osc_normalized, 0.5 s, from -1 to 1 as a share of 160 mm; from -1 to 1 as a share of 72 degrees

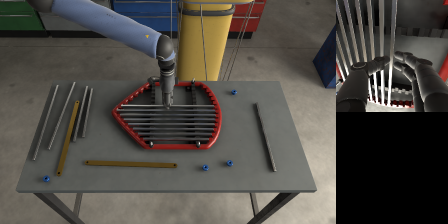R 503 -228 899, 15 2 -99, -99 0 -15, 9, tips 0 -16 176, 15 15 178, -15 15 178. Base. Camera 1266 -232 1881, -59 1 -81, -1 100 1

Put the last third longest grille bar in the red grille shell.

[0.018, -0.194, 0.136, 0.001, 0.007, -0.070, 0.85, 0.000, -0.007, 0.001, 0.000, 0.006, 0.000, 0.000, 0.000, 0.000, 0.000, -0.001, -0.001]
